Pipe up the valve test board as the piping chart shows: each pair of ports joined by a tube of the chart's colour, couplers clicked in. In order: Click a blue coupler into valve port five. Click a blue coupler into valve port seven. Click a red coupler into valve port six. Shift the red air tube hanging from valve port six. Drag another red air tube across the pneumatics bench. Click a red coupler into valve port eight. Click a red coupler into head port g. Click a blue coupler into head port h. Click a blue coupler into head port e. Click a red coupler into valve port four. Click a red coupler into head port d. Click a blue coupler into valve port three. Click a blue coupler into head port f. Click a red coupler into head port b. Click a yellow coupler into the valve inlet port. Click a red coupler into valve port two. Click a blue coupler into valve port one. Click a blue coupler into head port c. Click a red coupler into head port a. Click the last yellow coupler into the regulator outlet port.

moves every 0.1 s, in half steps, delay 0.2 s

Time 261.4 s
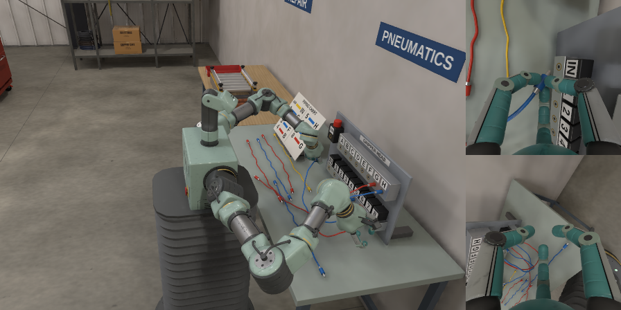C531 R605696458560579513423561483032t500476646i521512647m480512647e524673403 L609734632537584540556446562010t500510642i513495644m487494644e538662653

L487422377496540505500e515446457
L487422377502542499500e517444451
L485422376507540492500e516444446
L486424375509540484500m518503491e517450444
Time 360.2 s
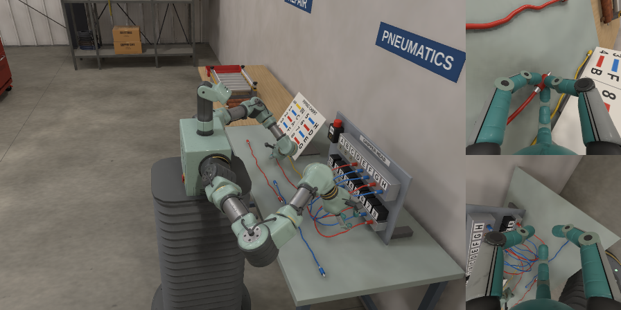C531 R599696478560579513423561484032t500476646i521512647m480512647e517674424 L564766696481564575484423562009t500510642i513496644m486496644e527686684

hold
Li485503492
hold
Lt500497499m515503493
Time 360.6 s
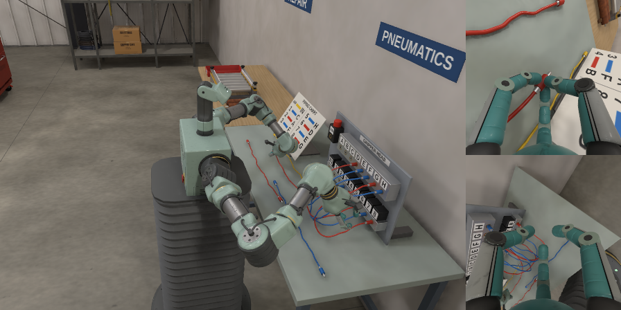C531 R599696478560579513423561484032t500476646i521512647m480512647e517674424 L564764696481564575484423562009t500510642i513496644m486495644e527685684

hold
hold
hold
hold
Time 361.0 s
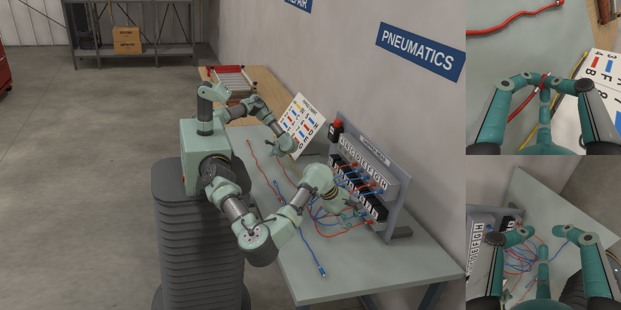C531 R599696478560579513423561484032t500476646i521512647m480512647e517674424 L564764696481563575484423561009t500510642i512495644m486495644e527685684

hold
hold
L499474496498502499500
L503452489498504499500
L520434468494516498500i484503491
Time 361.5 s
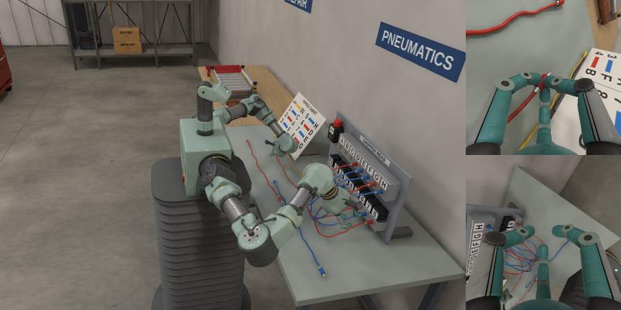C531 R599696478560579513423561484032t500476646i521512647m480512647e517674424 L564764696481563575484423561009t500510642i512495644m486495644e527685684

L536432448488528498500
L550434430486538498500m516503492
L556438419484544497500t500498499
L558440411486546498500
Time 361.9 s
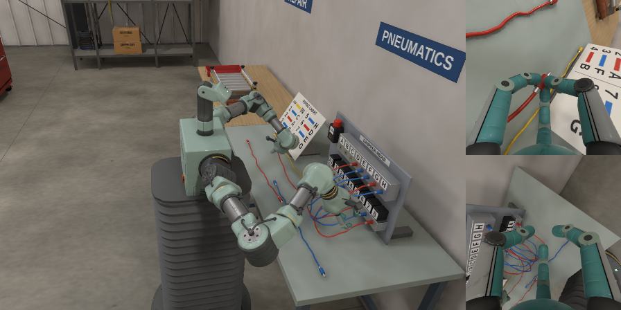C531 R599696478560579513423561484032t500476646i521512647m480512647e517674424 L569754690490567573491426567009t500510642i512495644m486495644e526678684

L557440407488548498500
L554438405490548499500
L552438405490548497500m516503492
L550434402493548496500e520482477
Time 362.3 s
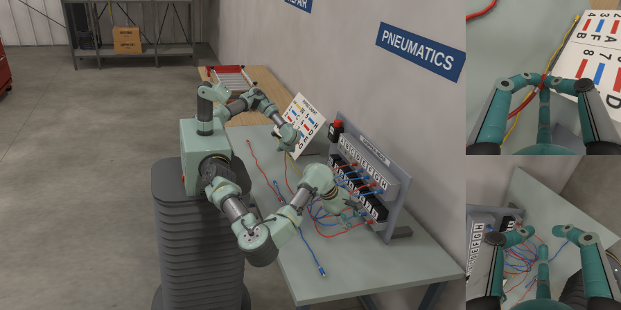C531 R599696478560579513423561484032t500476646i521512647m480512647e517674424 L578746677506572569506430572009t500510642i512495644m486495644e528673681

L547434401493548496500
L545430401495550496500
L541428399497550495500
L539426399499550496500
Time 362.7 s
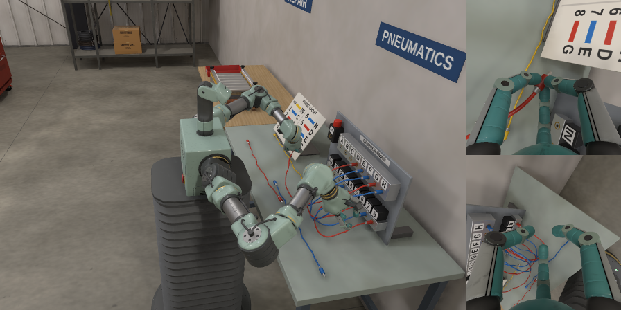C531 R599696478560579513423561484032t500476646i521512647m480512647e517674424 L587735659527574561526433570009t500510642i512495644m486495644e531669678

L535426398502550494500i484502492m516503492
L532424395502548494500
L530422394504548493500i484502491
L528422394505548491500
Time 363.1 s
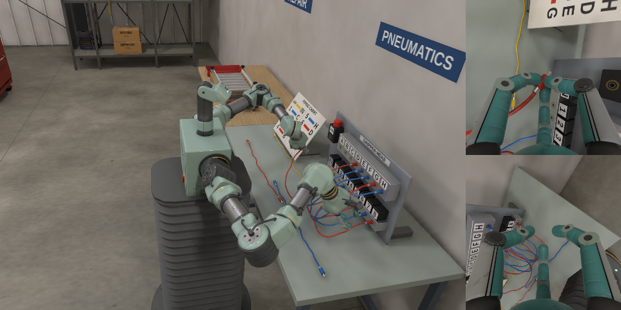C531 R599696478560579513423561484032t500476646i521512647m480512647e517674424 L594725645542574553540433562009t500510642i512495644m486495644e534665673

L529422396507548492500
L535428398507548490500t500499499e526498462
L543440404509548490500
L557464423510548488500
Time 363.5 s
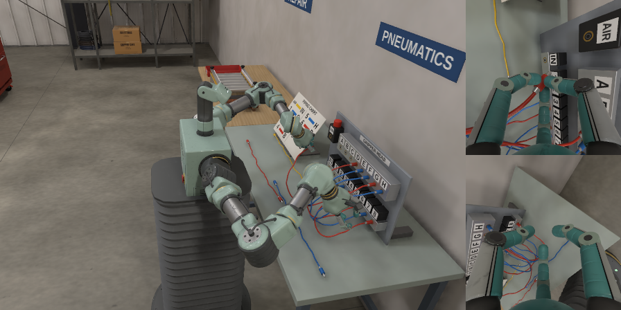C531 R599696478560579513423561484032t500476646i521512647m480512647e517674424 L600711626560570540553428545009t500510642i513495644m486494644e538660666

L568488449512548489500
L570510475512546487500t500499500
L570524496512544487500m517503491
L574530510510532488500
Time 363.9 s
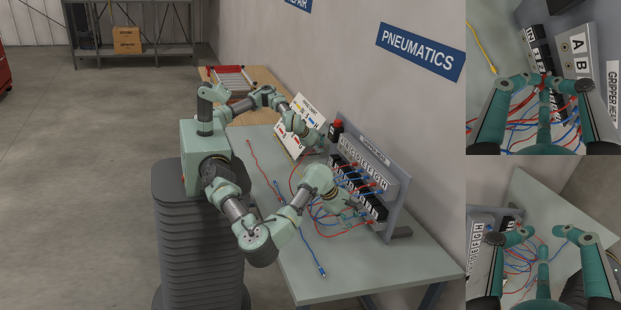C531 R599696478560579513423561484032t500476646i521512647m480512647e517674424 L609707615570565529558424529009t500510642i512495643m486494644e541668664

L578530517507520492500i483502492
L570524519
L556516515501504498500
L533508510
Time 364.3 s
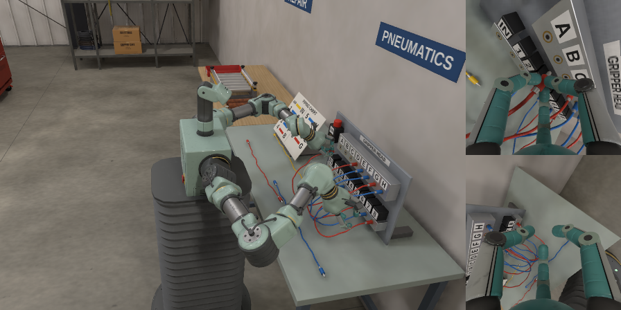C531 R599696478560579513423561484032t500476646i521512647m480512647e517674424 L621712616578560520558420515010t500510642i513495644m487494644e542678666

L515502507
Lm516504491
hold
hold
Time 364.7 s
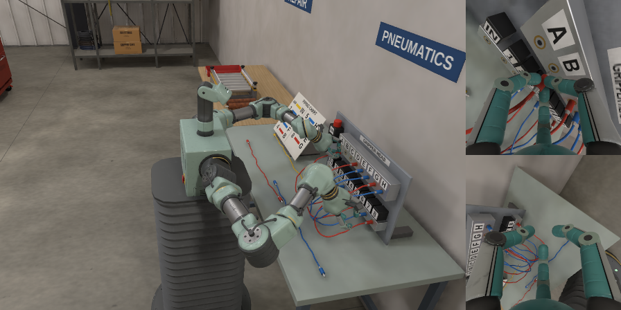C531 R599696478560579513423561484032t500476646i521512647m480512647e517674424 L627714617578560519558420514010t500510642i513495644m487494644e542680665

Li482502491
hold
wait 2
Lm517504491
hold
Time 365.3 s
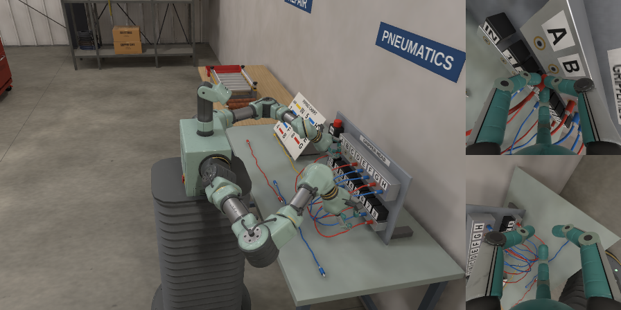C531 R599696478560579513423561484032t500476646i521512647m480512647e517674424 L627714617578559519558420514009t500510642i513495644m487494644e542680665

Li482501491
L502496501
L508496500499500502500t500500501
L514496502
L515496505
L515496505499502502500t500500499
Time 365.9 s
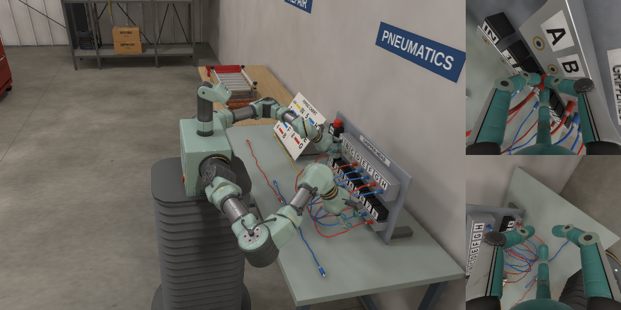C531 R599696478560579513423561484032t500476646i521512647m480512647e517674424 L629714617578560519558420514010t500510643i513494644m487494644e543680664

L511498505
L509498505
L505498504500500500500
hold
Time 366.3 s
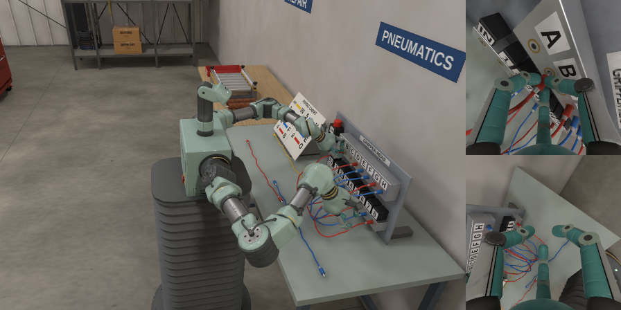C531 R599696478560579513423561484032t500476646i521512647m480512647e517674424 L631714617577561518559421514010t500510642i513494644m487494644e543680664

Lt500500501
hold
hold
hold
hold
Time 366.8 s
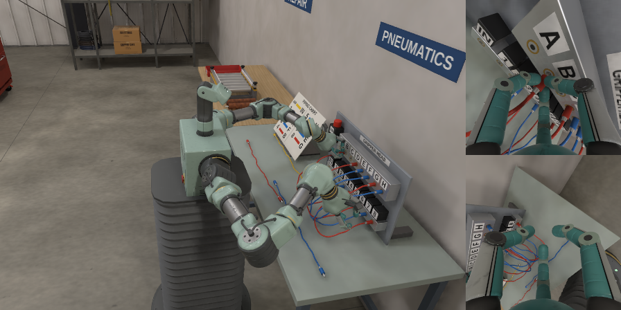C531 R599696478560579513423561484032t500476646i521512647m480512647e517674424 L632714617577561518559421514010t500510642i512494644m487494644e543680663

L501498502t500496497i477505486m522508486
L505498504t500494497i476506485m523508485
L509498505t500495497m524508484
L513496506t500496498i476506485
L515498507
L517498507
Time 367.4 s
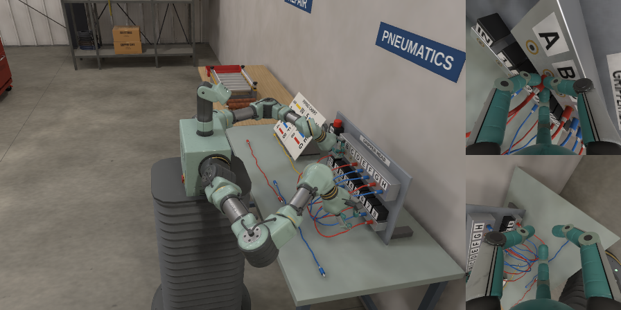C531 R599696478560579513423561484032t500476646i521512647m480512647e517674424 L632714618577561518559421514008t500508641i512494643m487494644e544680663

L519498508
L520498508
L520500508t500498499i476505486
L517500507i476506486
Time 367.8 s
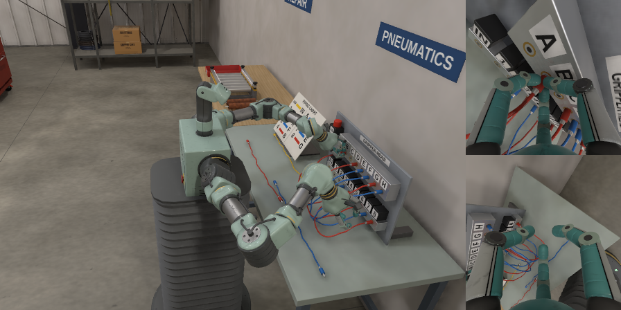C531 R598696478560579513423561484032t500476646i521512647m480512647e518674424 L634713618577561518559421514008t500508641i512494643m487494643e544680662

L511500505i476506486
L507500504
L501500502t500494496i480511487m519510488
L497500503
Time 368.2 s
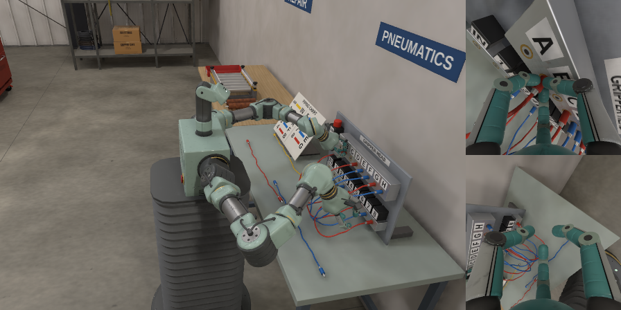C531 R599696478560579513423561484032t500476646i521512647m480512647e518674424 L635713618577561518560421514008t500507641i512493643m487494643e544680661

L493500502
L487500500i480510488m520508488
Li480509488
Li480508488
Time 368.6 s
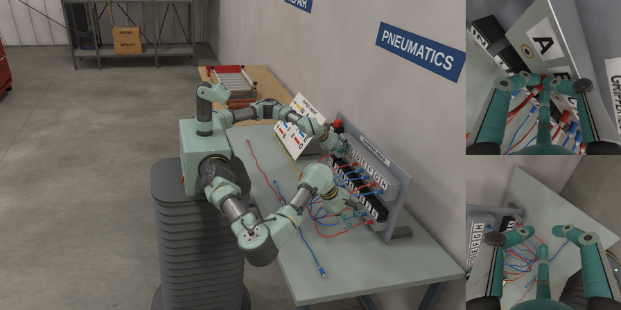C531 R599696478560579513423561484032t500476646i521512647m480512647e518674424 L634713618577561518559421514007t500507641i513495643m487496643e544680662

L490498499m520506489
Li480507488
Lm520505488
Li479506488
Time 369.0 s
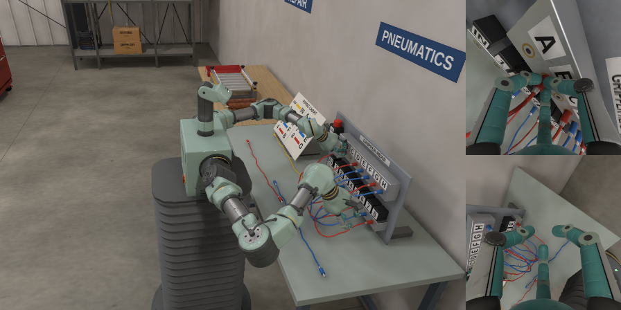C531 R599696478560579513423561484032t500476646i521512647m480512647e517674424 L634714618577561518559420514007t500508641i512496643m487497643e544680663

L494498500t500495497i485505492m514504492
Lt500498499i495501498m505501498
L496498501t500501500i501500500m499500500
Lt500502500i502499500m498499500
L494498500t500503500i502498500m498498500
L492498500
